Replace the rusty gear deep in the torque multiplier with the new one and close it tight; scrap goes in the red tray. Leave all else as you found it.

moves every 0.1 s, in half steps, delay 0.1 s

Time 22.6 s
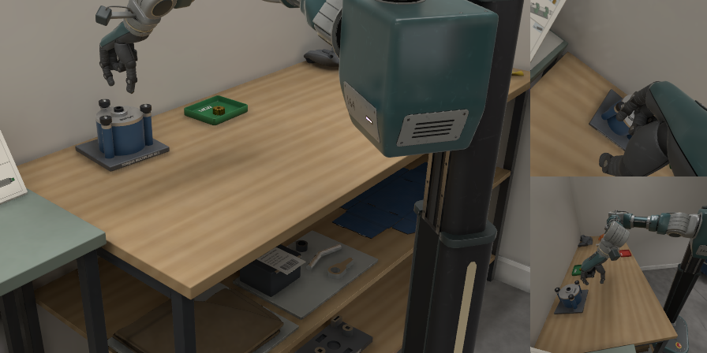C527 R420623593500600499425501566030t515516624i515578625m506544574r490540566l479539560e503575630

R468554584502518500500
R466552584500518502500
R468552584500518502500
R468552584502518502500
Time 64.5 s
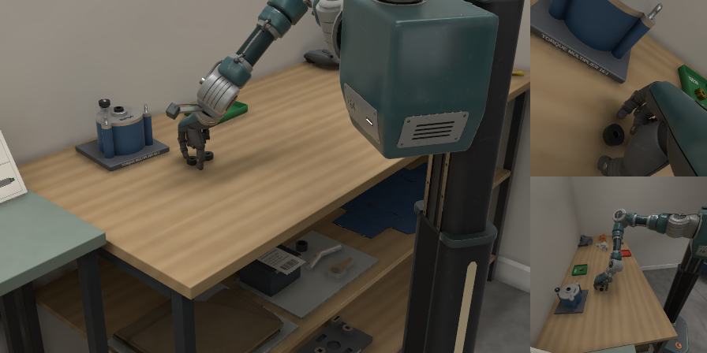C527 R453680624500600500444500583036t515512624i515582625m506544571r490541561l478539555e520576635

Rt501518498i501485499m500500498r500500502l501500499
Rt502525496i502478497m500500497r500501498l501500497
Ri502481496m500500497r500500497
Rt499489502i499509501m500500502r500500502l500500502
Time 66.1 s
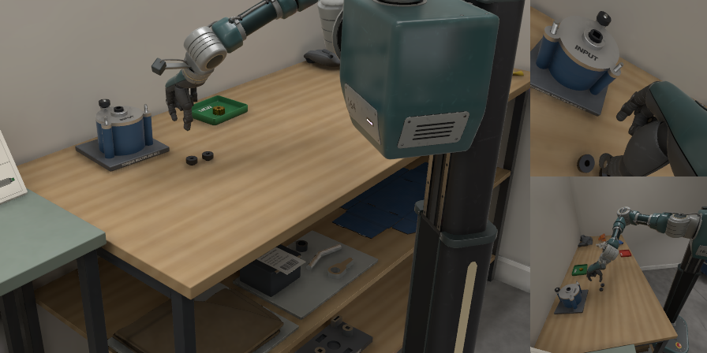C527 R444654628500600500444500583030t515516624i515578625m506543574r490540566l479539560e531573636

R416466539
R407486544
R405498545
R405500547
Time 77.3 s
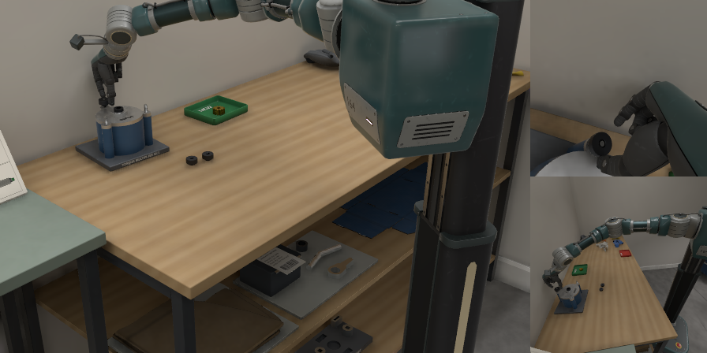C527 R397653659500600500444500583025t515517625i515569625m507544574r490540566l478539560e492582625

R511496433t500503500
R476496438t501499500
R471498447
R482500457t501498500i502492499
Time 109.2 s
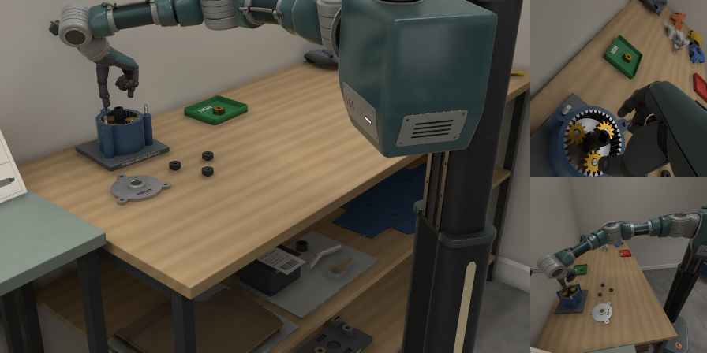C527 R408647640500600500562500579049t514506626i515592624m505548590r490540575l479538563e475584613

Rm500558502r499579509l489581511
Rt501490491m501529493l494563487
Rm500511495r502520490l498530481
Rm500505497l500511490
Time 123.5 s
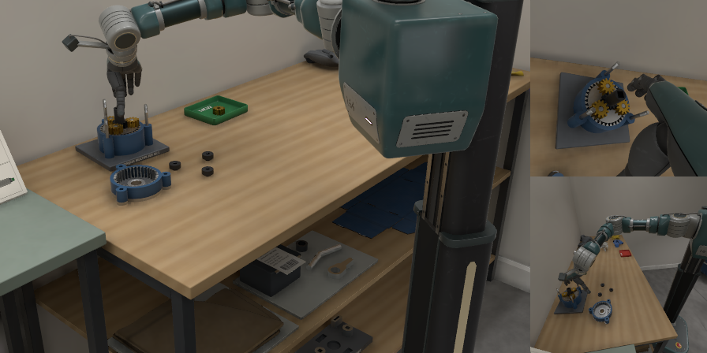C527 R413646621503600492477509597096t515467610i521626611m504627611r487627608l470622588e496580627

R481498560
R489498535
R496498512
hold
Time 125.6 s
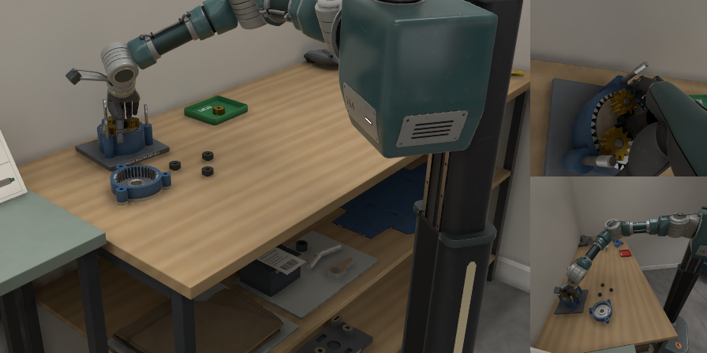C527 R407670637502600492476508597096t515471613i521623613m504623614r487624610l472616593e489585624

Ri500498502m500496504r500494504l500495504
Rt500501501i500499501m500495504r500495504l500495504
Rt500502501i500499500m500495504r500495504l500496503
Rt500503502i500499500m500499500r500495503l500495503
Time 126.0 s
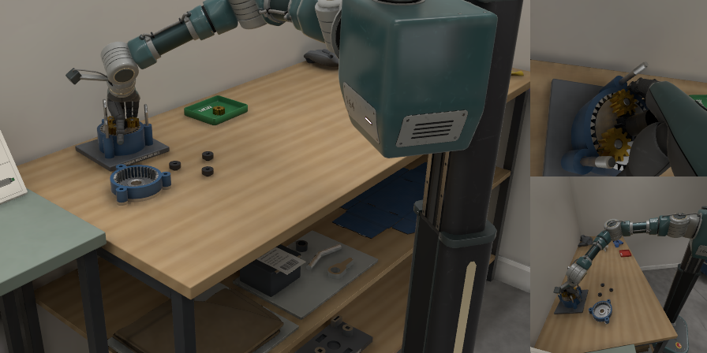C527 R407670637502600492476508597096t515474615i521622615m504619619r487618615l472610598e489585624

Rt500504503r500494503l500496503
Rt500504503r500494503l500496503
Rt500505502r501500500l500497502
Rt500504502r501500500l500496503
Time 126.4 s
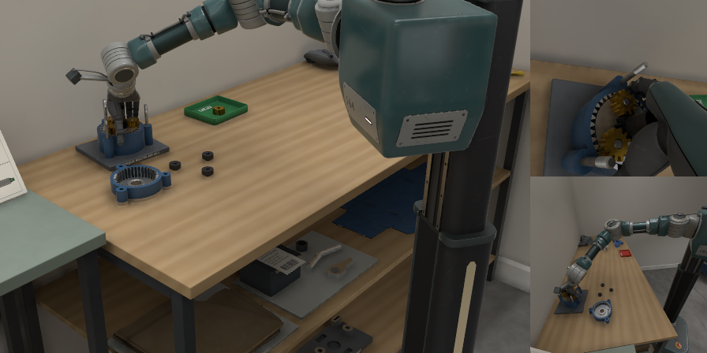C527 R407670638502600492476508597096t515478618i521621615m504619618r487614618l472605602e489585624

Rt500503502
Rt500502501
Rt500504502l500502499
Rt500506503
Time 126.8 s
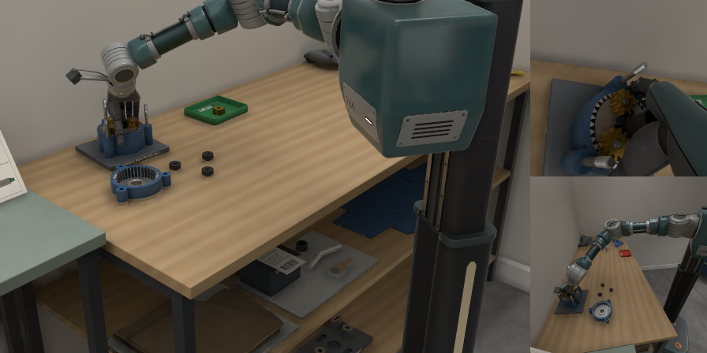C527 R408670638502600492476508597096t515482620i521621615m504619618r488615618l471602604e490585624

Rt500504502
Rt500504502
Rt500505502
Rr500499500
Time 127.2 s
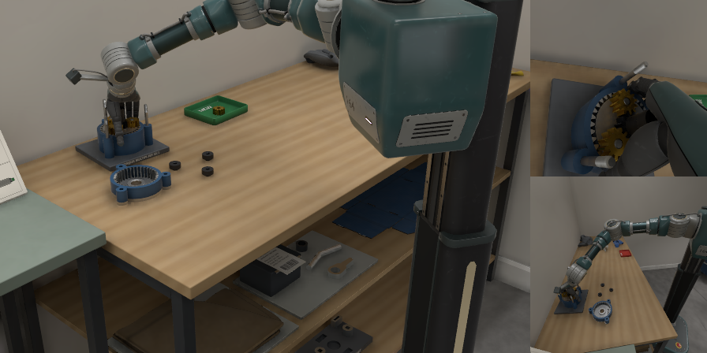C527 R407670637502600492476508597096t515487623i521621614m504619618r488615617l471605602e489585624

Rt500504501
Rt500503501
Rt500501500
hold
Rt501519503i499489505m501493502r500497501l500507495
Rt502545501i499478508m501486503r500494502
Rt503564492i499468509m501480504r501491503
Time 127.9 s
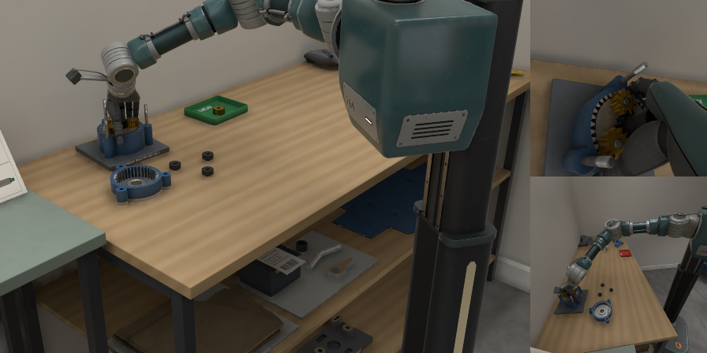C527 R407670637502600492476508597096t515496625i521619615m504619618r487614617l472608600e489585624

Rt503560491m500480503r501490503
Rm501479503r501489503
Rt502557492i499469508l500501499
Rm501479504
R502494498
R502480498
R502464498
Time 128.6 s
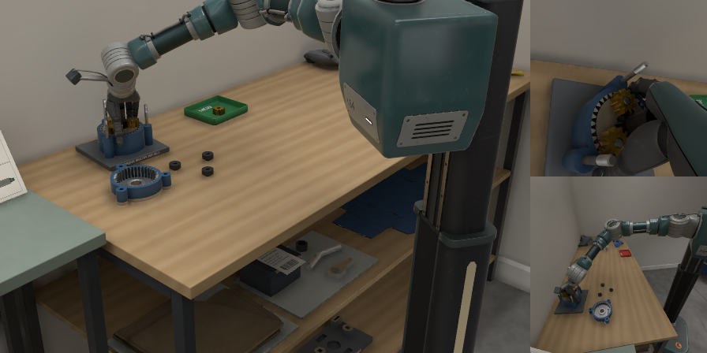C527 R407670637502600493476508597096t516499625i521618615m503618618r487614617l472609599e489585624

R502450498t500558492r502490503
R502440498
R504440499
R502442498
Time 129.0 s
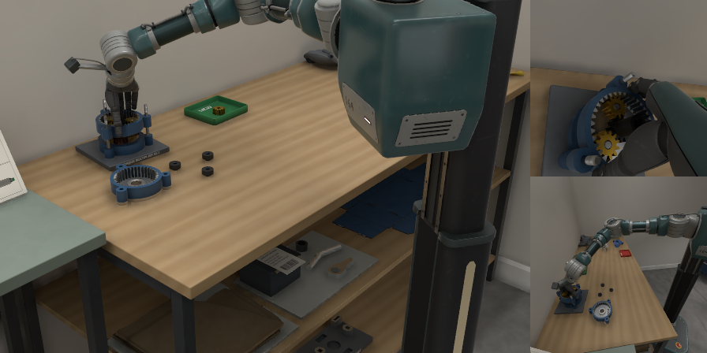C527 R407662637502600492476508597096t516499625i521618615m503618618r487614617l472609599e492583625

R502440498
R502432498500500500500
R505430497t499558491i500470508
R505436493
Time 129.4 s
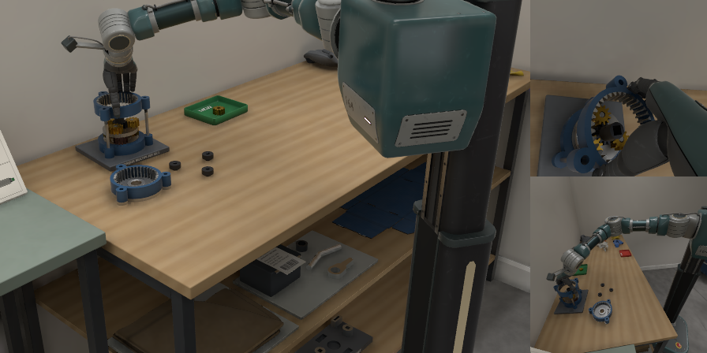C527 R407650637502600492476508597096t516499625i521618616m503618618r487614617l472609599e495581627

R511456477
R516474456
R526492429500502500500
R535502408
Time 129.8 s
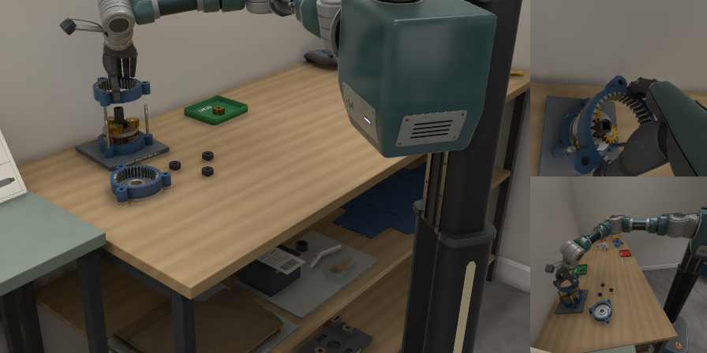C527 R409641633502600492476508597096t515499625i522618616m504618618r487614617l472609599e497579628

R539508396502502500500
R539512394502502500500
R537524396500502498500e475502490
R536536404500502498500
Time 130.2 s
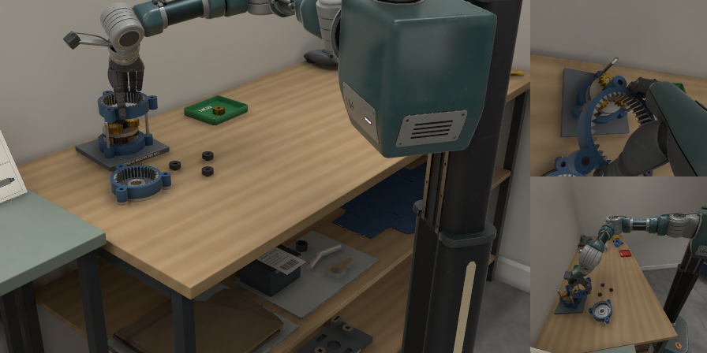C527 R416643615501600493478508597096t515499625i522618616m504619618r487614617l472609599e496580627

R530554413500502500500i498471508r502489503
R528568427500502500500
R522564443500502500500
R518548458
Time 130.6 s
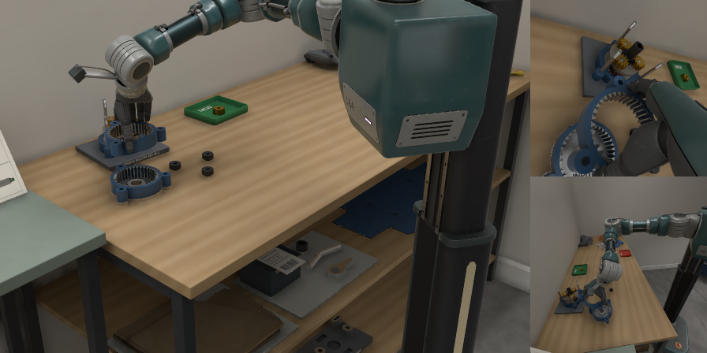C527 R423656593502600492480508598096t515499625i522618616m504619618r487614617l472609599e489583624

R511524477
hold
hold
R502492500
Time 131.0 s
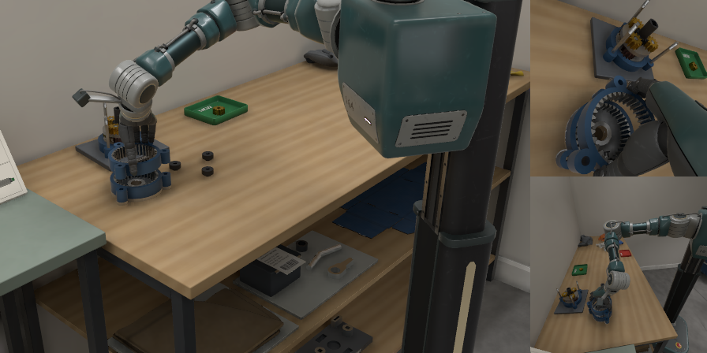C527 R425664588502600492480508598096t515499625i522618616m504618618r487614617l472610599e486586621

hold
R502492498502500500500
R502506498
R503528496
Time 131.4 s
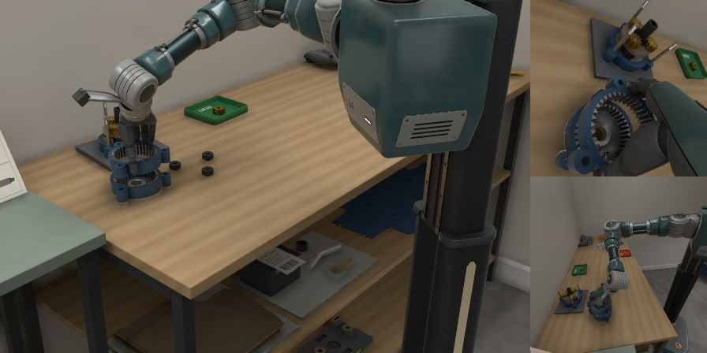C527 R425663588502600492480508598096t515499625i522618616m504618618r487614617l472610599e486586621

R505536497
R503528496502500500500t501558492i498472508m501478504r502488504
R502512500
R502500498
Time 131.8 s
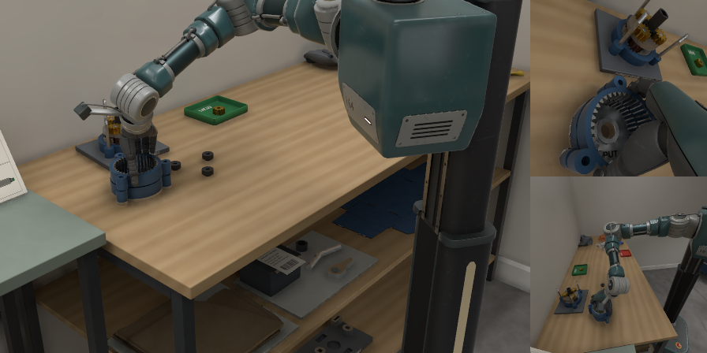C527 R425671588502600493480507598096t515499625i521618616m504618618r487614617l472610598e484588620

hold
hold
R502494498
hold
hold
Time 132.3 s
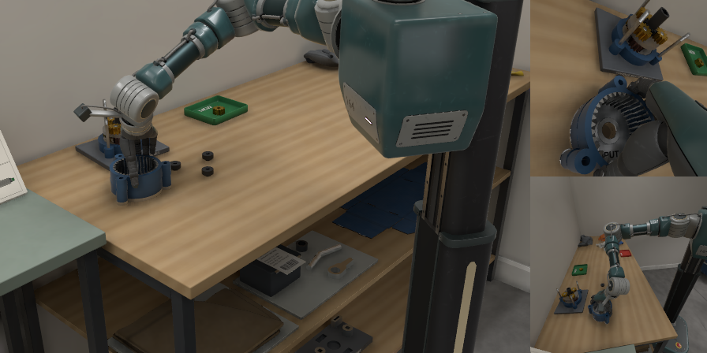C527 R425671588502600493480507598096t515499625i521618616m504618618r487614618l472610598e484588620

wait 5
R502498498500500500500t501541498i499481506m500485503r502492503
Rt500512501i500495502m500496501r501498501l500501500
Rt500499500i500501500m500501500r500501500
Rt499499499i500501499m500501499r500501499l500501499
Rt499499499i500502498m500502498r500502498l500502498
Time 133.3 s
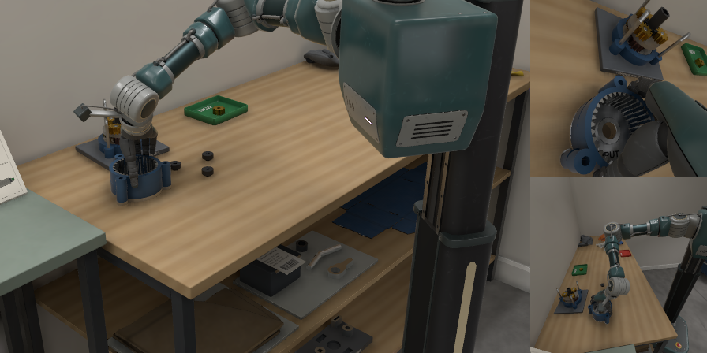C527 R425671588502600493480507598096t515497625i522619615m504619618r487615617l472610598e484588620

Rt500499499i500502498m500502498r500503498l500503498
Rt500494498i500507495m500506495r500508494l500507494
Rt500479490i500508494m500508493r500510492l499510490
Rt498477489m500505496l499507493
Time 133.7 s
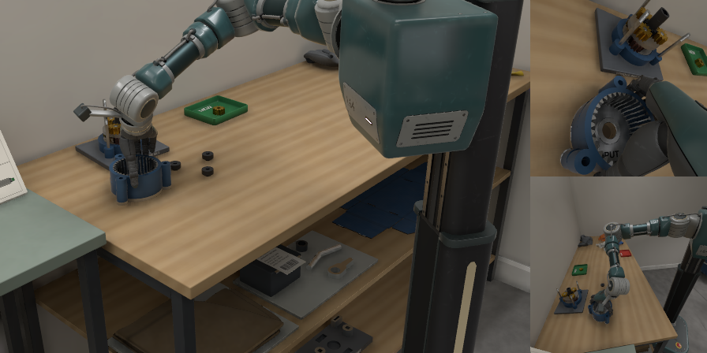C527 R425671588502600493480507598096t515494623i522623612m504623615r487619614l472614595e484588620

Rt498482491m500501499l499505495
Rt501490494i499499501l499503496
Rt502495496i499497502
R504496499i500497503
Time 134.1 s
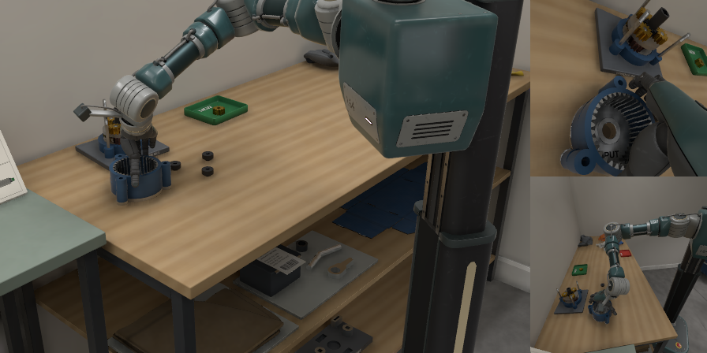C527 R425671588502600493480507598096t513470613i521629608m504627611r487627608l471621588e484588620

R504484499
R502472498
R502458498
R502454498
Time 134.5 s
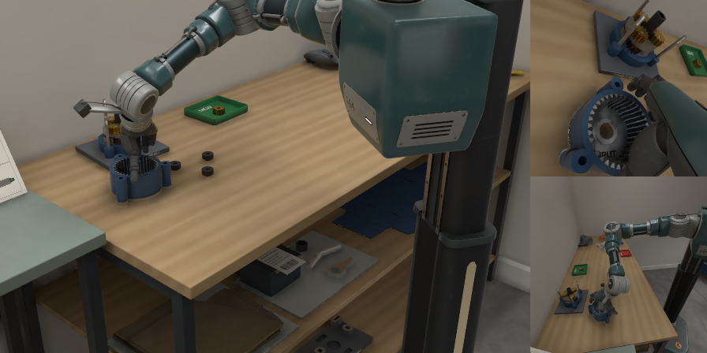C527 R425668588502600493480507598096t515467610i521626610m504627611r487627608l471620589e485587620

R502470498
hold
hold
hold
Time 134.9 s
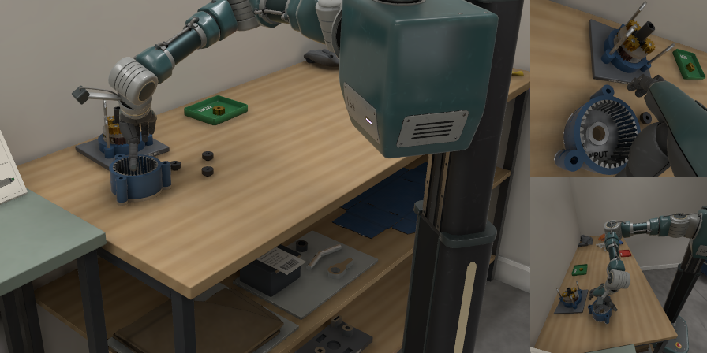C527 R425662588502600493480507598096t515467610i521626611m504627611r487627608l471620589e486586621

hold
Rt500502502i500497503m501498501r500498501
Rt503508507i501491508m501493506r500476508l500492507
Rt500515511i502485511m502486510r501432496l504456516
Rt500517510i502484510m502483511r502422470l507427497
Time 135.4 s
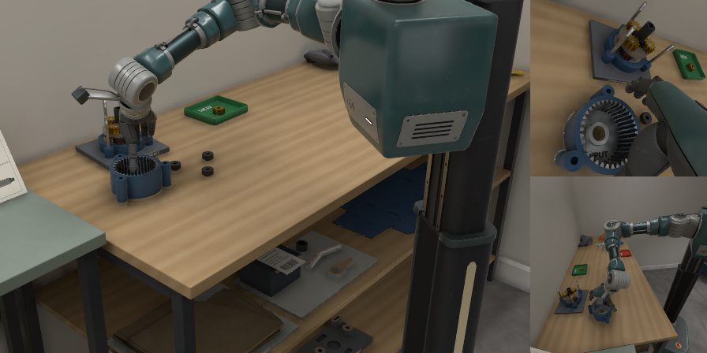C527 R425662588502600493480507598096t517472614i522621616m504623615r487612614l471614595e486586621

Rt500513506i501488506m502486508r503444453l506433466
Rt499507503r502479463l502464455
Rr501496486l502492472
Rl501500490
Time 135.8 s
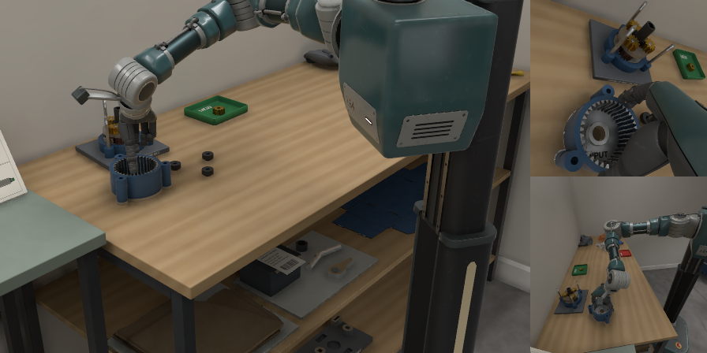C527 R425662588502600493480507598096t516487623i523606624m507607625r490541570l478539566e486586621

R502496502t500503501i500496501m500497500r500500497l501500497
R495482520t500506502i500494502m500497501l501500498
R488468543502498500500t500518504i500489503m500491501l501500497
R481454564504496501500t500504501i500497501m500498500l500500499
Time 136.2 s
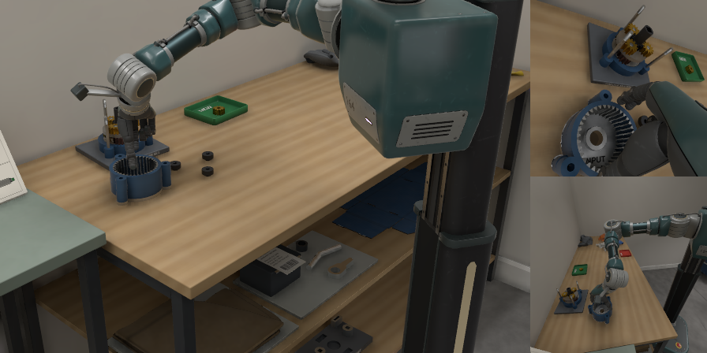C527 R424660591502600493480507598096t515492624i523602625m507604626r490540567l479539560e487585622

R477444576504494503500t500497499i500502499
R474446583504494503500l500500501
R473456589504496501500
R471470593504496501500
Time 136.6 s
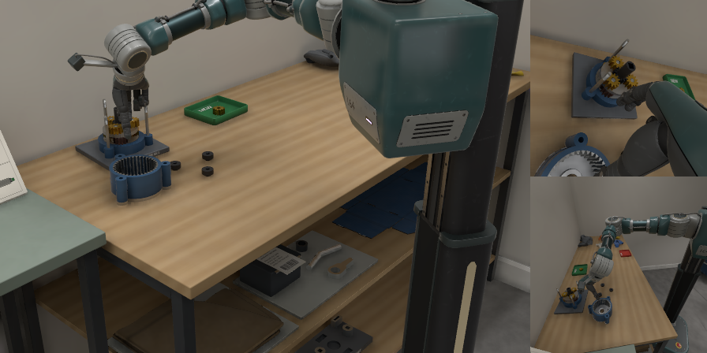C527 R418649608501600496476504597094t515493624i523601625m507602625r490540566l478539559e494582626

R469482595504494503500
R470494597506494503500
R473498595506496503500
R477500580504496503500
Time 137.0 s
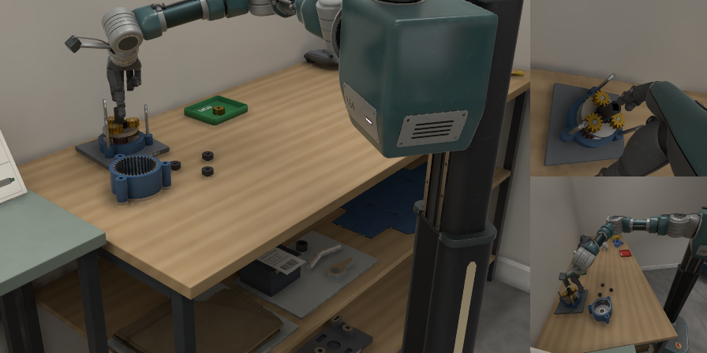C527 R411646629501600499473501596095t515492624i523602625m507602625r490540566l479539560e497580628

R482500558
R492500531
hold
hold
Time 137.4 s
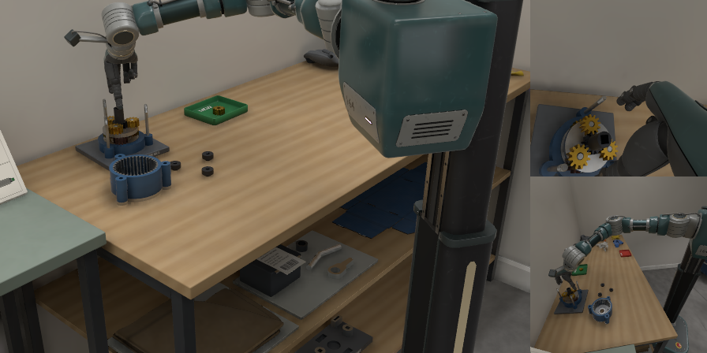C527 R407647640500600499471501596095t515492624i523602625m507602625r490540566l479539560e497581628

R505498497502500500500
hold
R502502498
R504518499
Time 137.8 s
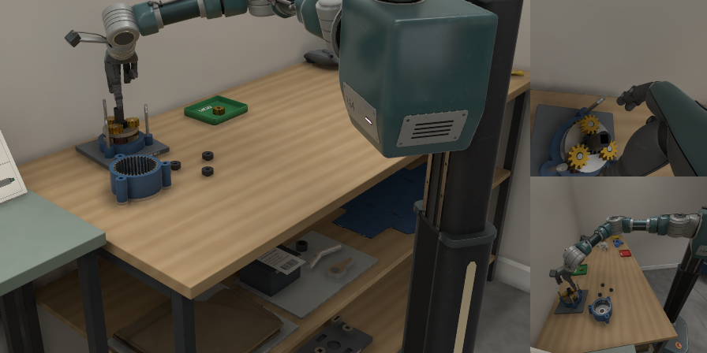C527 R408647640500600500471500596095t515492624i523602625m507602625r490540566l479539560e497581628

R506536497
R506548499
R504552499
R502554498e483506492
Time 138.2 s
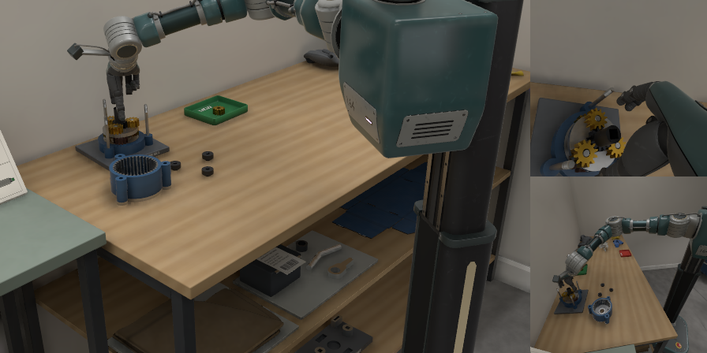C527 R408655640500600500471500596095t515492624i523602625m507602625r490540566l479539560e496582627

R502550498
R502536498
R503526496
hold
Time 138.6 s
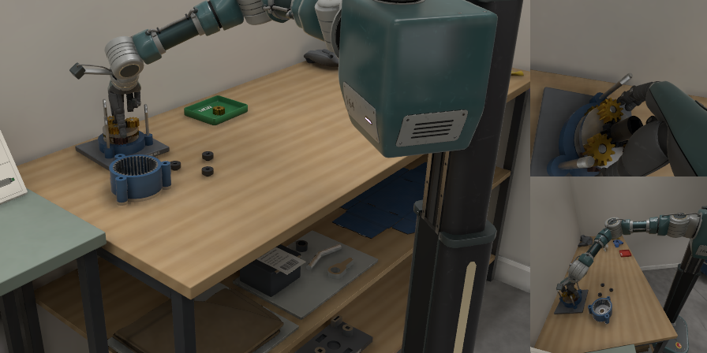C527 R408665640500600500471500596095t515492624i523602625m507602625r490540566l479539560e493584626

R504502501
hold
R502498498
hold
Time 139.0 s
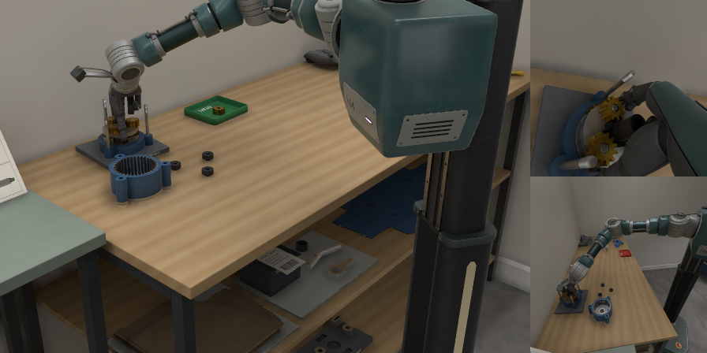C527 R408666640500600500471500596095t515492624i523602625m507602625r490540566l479539560e492584625

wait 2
R501496496
hold
R502498498
hold
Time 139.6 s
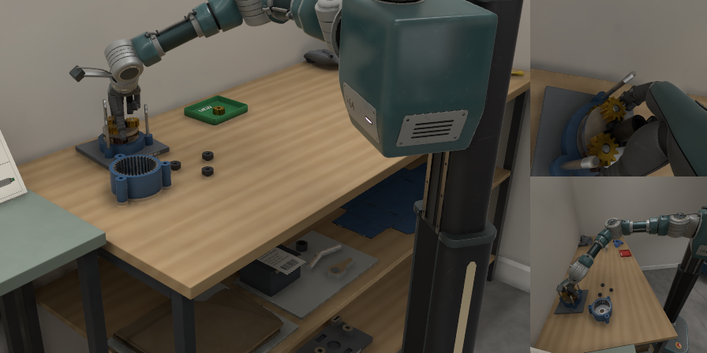C527 R408666640500600500471500596095t515492624i523602625m507602625r490540566l479539560e492584625

hold
Rt500506500i500493500m500495500
hold
Rt500506500i500494500m500495500
Rt500505500i500499500m500495500
Rt500506500m500495500
Rt500506500m500495500
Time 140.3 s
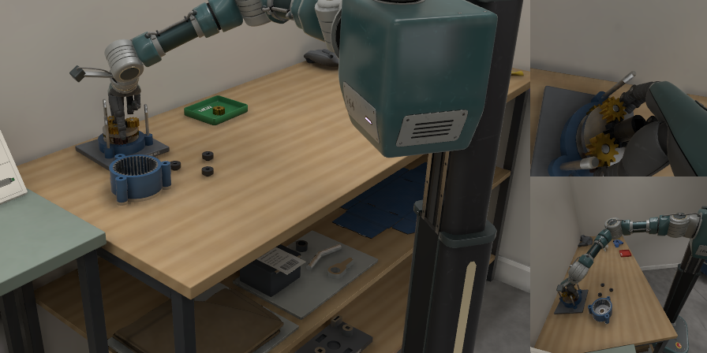C527 R408666640500600500471500596083t515498624i523596625m507597625r490540566l479539560e492584625

Rt500511501i500492501m500495500r500500499
Rt501532498i499481501m500485499r500500497l500500498
Rt503551490i498472499m499475496l501500497
Rt504556487i498469498m499472495r500500497
Rt504556486i498468498m500471495r500500497l501501497
